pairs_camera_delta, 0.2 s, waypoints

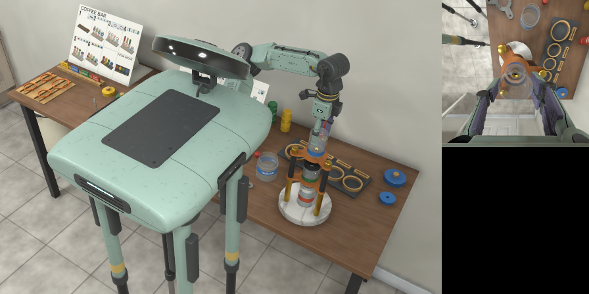R 311 -38 1426, -1 75 66, 55 -55 63, 56. Base. Camera 1253, 2 -75 -66

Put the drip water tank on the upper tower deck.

position x=+0 y=+4 z=+3 grip=-5 | base forward=+0 left=+0 turn_left=+0.0
